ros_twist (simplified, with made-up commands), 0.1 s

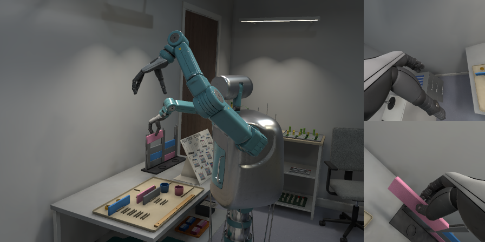R 404 -520 282, -5 -4 -100, 82 -58 -1, 4, tips 17 40 122, 22 59 124, 4 58 123. L 478 184 624, 0 0 -100, -100 0 0, 96, tips 15 12 123, 21 -106 124, 4 -106 125. Base. Camera 550 1477 750, -15 -97 -18, -99 15 4

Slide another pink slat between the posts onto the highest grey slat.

right_twist: {linear: {x: -0.032, y: -0.232, z: 0.065}, angular: {x: 0.00, y: 0.00, z: 0.00}}
right_gripper: {position: 0.000}
right_thumb: {thumb_x: 0.000, thumb_y: 0.000, thumb_z: 0.000}
right_index: {index_x: 0.000, index_y: 0.000, index_z: 0.000}
right_middle: {middle_x: 0.000, middle_y: 0.000, middle_z: 0.000}
left_twist: {linear: {x: 0.000, y: 0.000, z: 0.000}, angular: {x: 0.00, y: 0.00, z: 0.00}}
left_gripper: {position: 0.096}
left_thumb: {thumb_x: 0.000, thumb_y: 0.000, thumb_z: 0.000}
left_index: {index_x: 0.000, index_y: 0.000, index_z: 0.000}
left_middle: {middle_x: 0.000, middle_y: 0.000, middle_z: 0.000}
cmd_vel: {linear: {x: 0.000, y: 0.000}, angular: {z: 0.00}}
